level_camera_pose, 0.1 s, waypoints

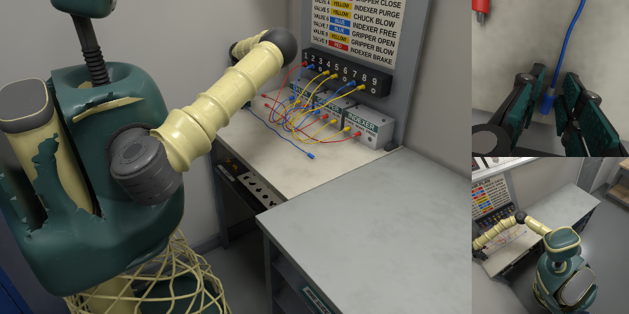R -25 696 1470, 0 100 0, -89 0 -46, 24. Base. Camera 1585, -5 56 83, 100 9 0
R494674617500600500411500454024 B500500500

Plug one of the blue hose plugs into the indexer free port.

R494675617500600500412500453000
